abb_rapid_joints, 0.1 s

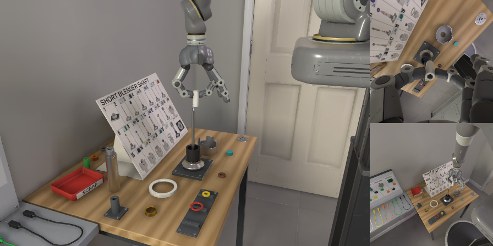R joints -37 38 -46 130 43 39 89, 460 -29 1031, -1 0 -100, -86 -51 1, 15, tips 0 -23 158, 30 95 176, 0 15 160, -30 96 176. Torso joints 949. Base. Camera 155 885 1326, 33 -87 -38, -94 -35 -1
MoveAbsJ [-36.6,38.1,-45.6,129.7,42.6,39.0,89.3], vmax, fine, tool0;
g_MoveTo 15.1;
Set_thumb [0.0,-23.0,157.5];
Set_index [30.3,95.0,176.1];
Set_middle [0.0,15.4,160.2];
Set_ring [-30.3,96.1,176.2];
Set_torso [949.4];
Set_base [0.0,0.0,0.0];

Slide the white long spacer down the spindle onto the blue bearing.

MoveAbsJ [-44.7,35.4,-49.4,130.3,37.3,41.7,95.6], vmax, fine, tool0;
g_MoveTo 0.2;
Set_thumb [0.0,-18.3,155.5];
Set_index [30.3,94.6,176.3];
Set_middle [0.0,7.8,155.9];
Set_ring [-30.3,95.7,176.3];
